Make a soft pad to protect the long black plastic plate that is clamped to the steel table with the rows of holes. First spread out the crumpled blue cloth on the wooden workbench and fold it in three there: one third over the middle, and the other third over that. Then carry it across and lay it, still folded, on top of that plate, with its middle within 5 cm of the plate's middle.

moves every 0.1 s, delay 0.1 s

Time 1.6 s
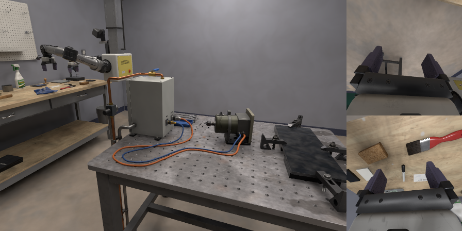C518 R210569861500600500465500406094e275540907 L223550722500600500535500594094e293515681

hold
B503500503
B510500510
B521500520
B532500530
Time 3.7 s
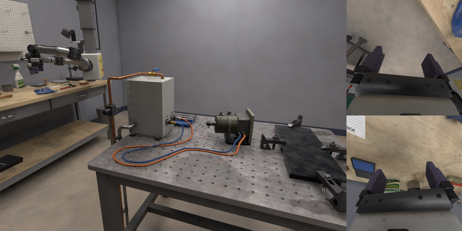C518 R128569809500600500519500402094e160540882 L212550698500600500481500598094e294515700

hold
hold
hold
hold
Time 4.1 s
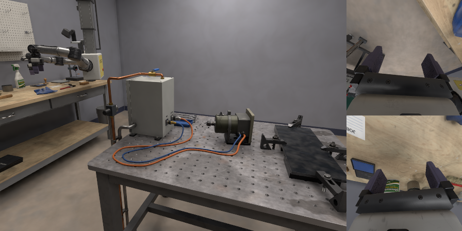C518 R129569809500600500519500402094e160540882 L212550698500600500481500598094e294515699

hold
R507503498500504500460 L500505501503507503460
R513506496500509500460e499499502 L499509501505513506460
R516507495500511500460e500495504 L499512501506516508460
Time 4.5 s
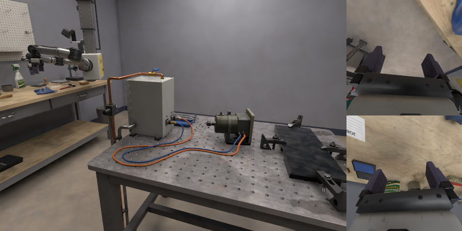C518 R132571808500600500511500401094e160540883 L212553698494600505493495600094e295519698

R516507495500511500500e500496503 L499512501506517508500
R516507494500511500460 L498512502506517507460
R517506494500511500464 L499510502506516507460
R517508494500510500500 L499511501507516508462
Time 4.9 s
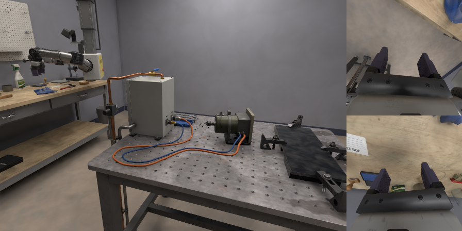C518 R139574805500600500495500400061e160540883 L212558699486598517519486597058e298525698

R516507495500510500500 L500511502507516508500
R516507495500511499500 L499511502506516508500
R516506494500511499500 L499511502506516507500
R516507494500511500500 L500511501506516507500
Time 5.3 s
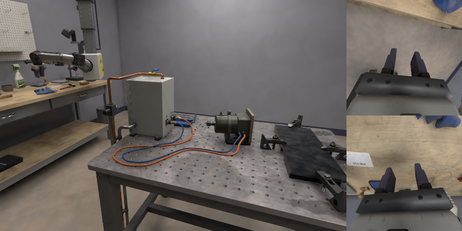C518 R145576803500600500480500402048e160542883 L211562700481594529541481589034e301527698

R516507494500510500500 L500511501506516508500
R517507495500510500500 L500510502506517508500
R517507495500511500500 L498510504506517508500
R517507494500512500500 L494510507506516507500
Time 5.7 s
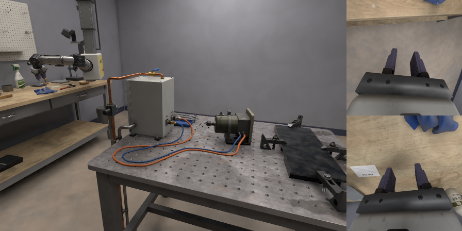C518 R153579801500600500465500406048e160544881 L211566700479588542564480574034e301530697

R518508493500512500500 L490508512506516507500
R521509493500514500500 L481505521506516507500
R522510493500515500500 L472503530506515507500
R522510493500515500500 L465501537506514507500
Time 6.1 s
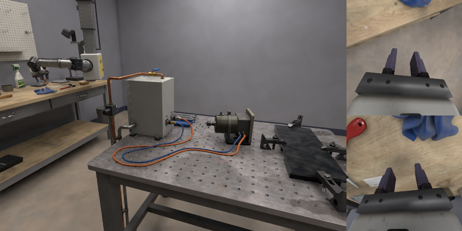C518 R161583798500600500447500415048e161546879 L203569709482582554581481555034e293538694

R522510493500515500500 L461499540505513506500
R523510492500515500500 L460498541505513506500
R523510492500515500500 L461499540505512506500
R523510492499515500500 L461499540505512506500
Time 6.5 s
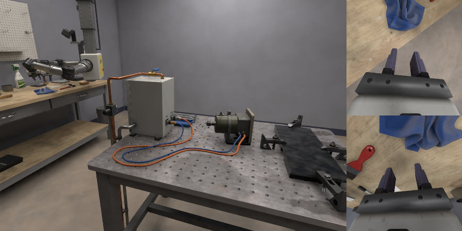C518 R171588795500600500429500429048e162549875 L187568726486576564592486537034e272556692

R523510492499515500500 L461498541505513506500e444527510
R523509493500515500500 L461498541505513506500
R523509493500516499500 L461499541505512506500
R523510492500515499500 L462499540505512506500
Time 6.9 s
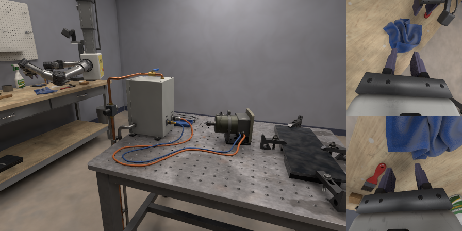C518 R182592791500600500413500450048e163551871 L168568746493569572598493516034e248566698

R522510492500515500500e505510488 L463499539505512506500
R521509493500514500500e505510489 L465499537505511505500
R518508494500512500500e505508489 L469499532504510505500
R511505497500507500500 L482499519
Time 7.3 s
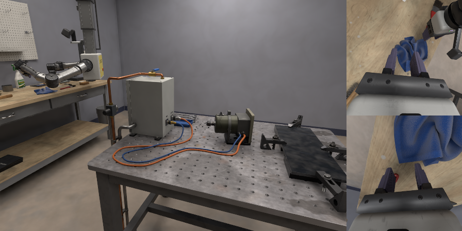C518 R190596788500600500405500467048e165555866 L154567761501564577600499499034e228571709

R504502499 L495500506
hold
L501500499500500500500
R499501500
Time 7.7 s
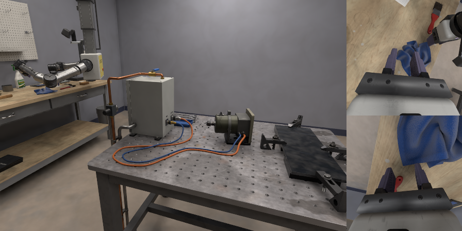C518 R191596788500600500405500468048e166555865 L154567761501564577600500499034e226571710

R500510499 L499500500
R503520499500499500500
R504525498500498500500
R503525499500498500500
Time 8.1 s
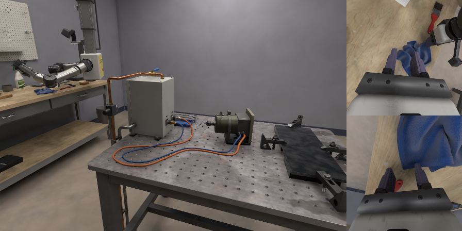C518 R192605787500600500406500466048e166559865 L154567761501564577600500499034e226571710

R501523499
R500519500
R500511500
hold
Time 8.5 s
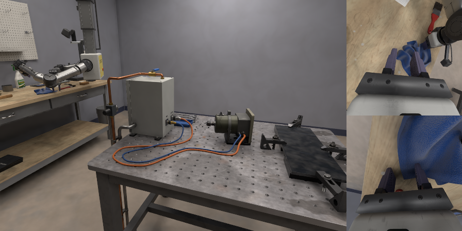C518 R192610787500600500406500466047e167563865 L153567761501564577600500499034e226571710

R500503500500500500460
R500503500500500499460
R500503500500500499460
R501503501501500499460
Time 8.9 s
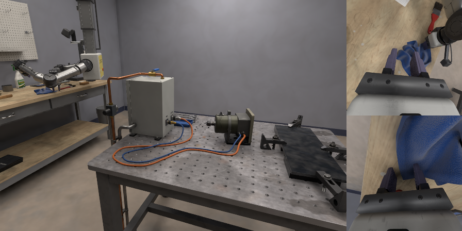C518 R191610787499600499406499466033e167563865 L153567761501564577600500499034e226572710

R502503502501500499467
hold
R502503501
hold
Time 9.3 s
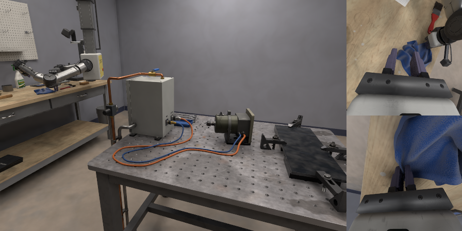C518 R191610787499600500406499466006e167563865 L153567761501564577600500499034e226571710

R502502501
R502491501
R501477501
R495465503500499500500
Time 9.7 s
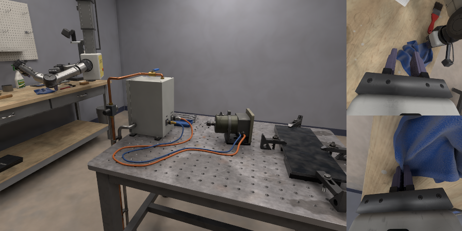C518 R192606787500600500406500466004e166560865 L154567761501564577600500499034e226572710

R486459505500497500500
R477457507500496500500
R471458509500495500500
R468459510500495500500
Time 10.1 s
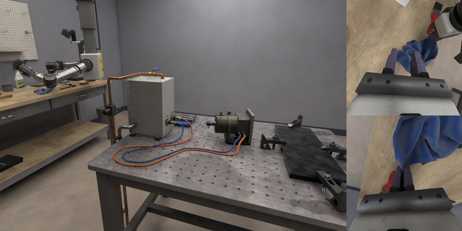C518 R183588790500600500408500461004e164550869 L153567761501564577600500499034e226571710

R467459510500495500500
R468460511501494500500e497470512
R468460511500494500500e498466513
R467459511500495500500e500466511
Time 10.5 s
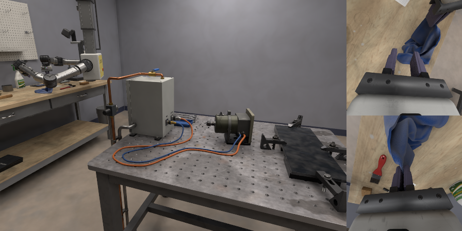C518 R169570795500600500411500454004e162537875 L154567761501564577600500499034e226572710

R467460510500495500500e502465510
R467461510500494500500e504467508
R467460510500494500500e506467507
R471464510500495500500e507470504
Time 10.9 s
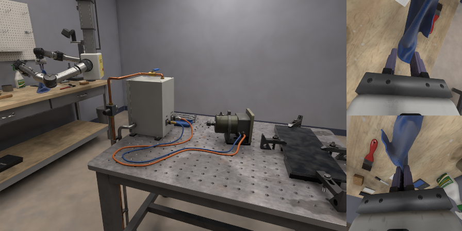C518 R155553799501600500415501447004e164523879 L153567761501564577600500499034e226572710

R475468508500496501500
R485482504500497501500
hold
hold
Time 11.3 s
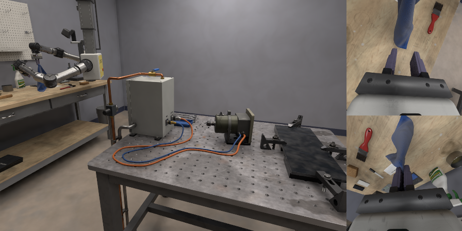C518 R148544801500600500418500443004e165517879 L153567761501564577600500499034e226572710

hold
hold
hold
hold
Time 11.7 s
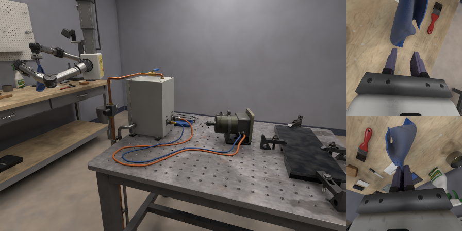C518 R148544801500600500418500443004e165517879 L153567761501564577600500499034e226572710

hold
R500500501
hold
hold
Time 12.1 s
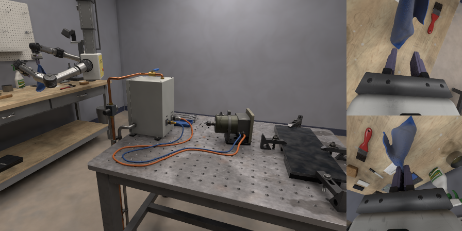C518 R148545801500600500418500443004e165517879 L153567761501564577600500499034e226572710

hold
hold
hold
hold
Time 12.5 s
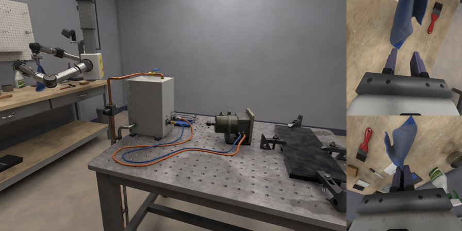C518 R148545801500600500418500443004e165517879 L153567761501564577600500499034e226572710

hold
hold
hold
hold
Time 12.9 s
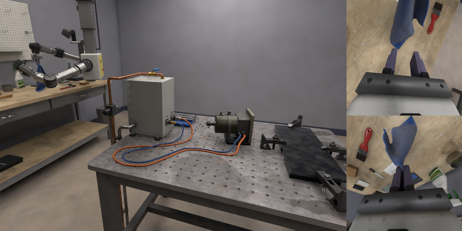C518 R148545801500600500418500443004e165517879 L153567761501564577600500499034e226572710

hold
hold
hold
hold
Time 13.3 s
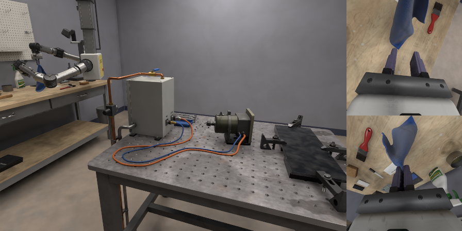C518 R148545801500600500418500443004e165517879 L153567761501564577600500499034e226572710

hold
hold
hold
hold
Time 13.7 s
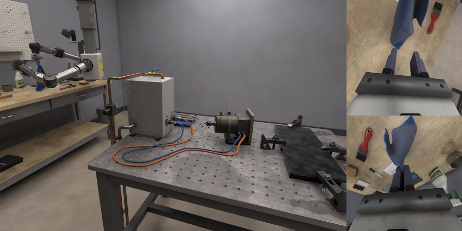C518 R148545801500600500418500443004e165517879 L153567761501564577600500499034e226572710

hold
hold
hold
hold
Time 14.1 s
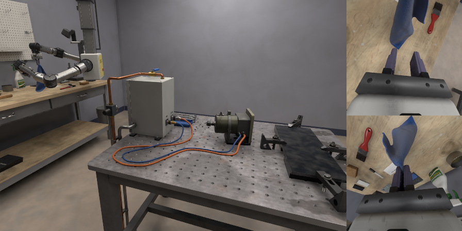C518 R148545801500600500418500443004e165517879 L153567761501564577600500499034e226572710

hold
hold
hold
hold
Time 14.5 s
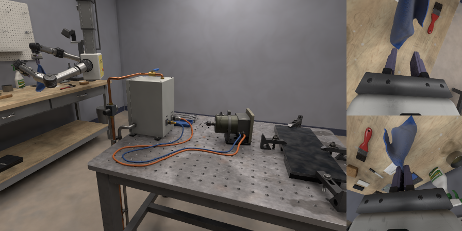C518 R148545801500600500418500443004e165517879 L153567761501564577600500499034e226572710

hold
L508502510500494500500
L515504521500488500500
L521505527500485500500
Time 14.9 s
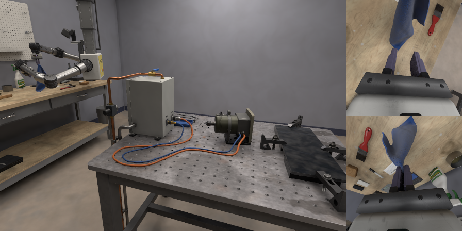C518 R148545801500600500418500443004e165517879 L158568767492564576599500511034e230573708

L522505529500484500500e526502487
L522505529501483500500
L522506529501483500500
L522506530500483500500
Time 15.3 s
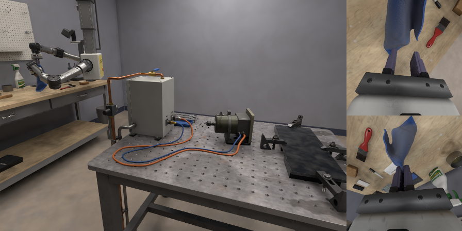C518 R148545801500600500418500443004e165517879 L166570778475564573595500532034e240574703

R500500500 L520507530500484500500
L513512531500486500500
L504517532500489500500
L495520529
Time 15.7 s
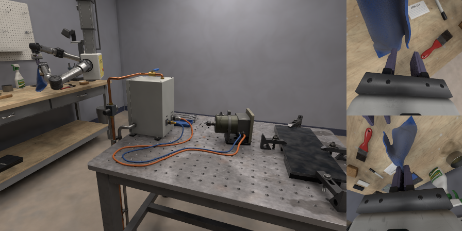C518 R148545801500600500418500443004e165517879 L171577793460564565585500552034e240576704

L490521524
L489519519
L491515514
L495509508
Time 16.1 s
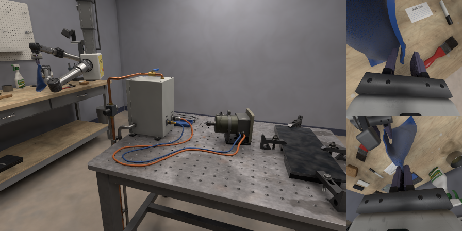C518 R148545801500600500418500443004e165517879 L167583800460564565585500552034e234582710

hold
hold
L500499499500500500466
hold
